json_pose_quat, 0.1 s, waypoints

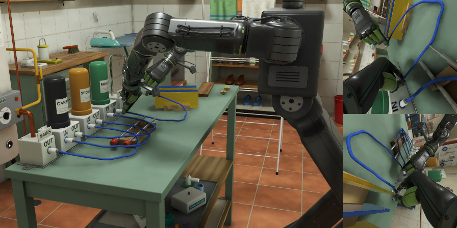R 581 -206 83, 58 0 -81, 1 100 0, 2, tips 15 35 124, 16 60 125, 6 45 63, -10 43 56, -22 42 51. L 614 -44 49, 51 0 -86, 0 100 0, 0, tips 16 -37 125, 16 -57 126, 7 -44 74, -10 -40 66, -22 -39 59. Base. Camera -14 1267 474, 31 -91 -29, -95 -32 -1
{"right": {"position": [0.581, -0.206, 0.083], "rotation": [0.306, 0.003, 0.952, 0.000], "gripper": 0.002, "thumb": [0.015, 0.035, 0.124], "index": [0.016, 0.060, 0.125], "middle": [0.006, 0.045, 0.063], "ring": [-0.010, 0.043, 0.056], "little": [-0.022, 0.042, 0.051]}, "left": {"position": [0.614, -0.044, 0.049], "rotation": [0.267, -0.001, 0.964, -0.002], "gripper": 0.000, "thumb": [0.016, -0.037, 0.125], "index": [0.016, -0.057, 0.126], "middle": [0.007, -0.044, 0.074], "ring": [-0.010, -0.040, 0.066], "little": [-0.022, -0.039, 0.059]}, "base": [0.000, 0.000, 0.000]}

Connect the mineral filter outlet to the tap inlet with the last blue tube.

{"right": {"position": [0.582, -0.206, 0.083], "gripper": 0.000, "thumb": [0.016, 0.044, 0.122], "index": [0.017, 0.052, 0.123], "ring": [-0.010, 0.042, 0.056], "little": [-0.022, 0.041, 0.051]}, "left": {"position": [0.629, -0.044, 0.051], "rotation": [0.268, -0.001, 0.963, -0.002], "thumb": [0.016, -0.048, 0.122], "index": [0.018, -0.046, 0.123], "middle": [0.007, -0.044, 0.073], "little": [-0.021, -0.040, 0.059]}}
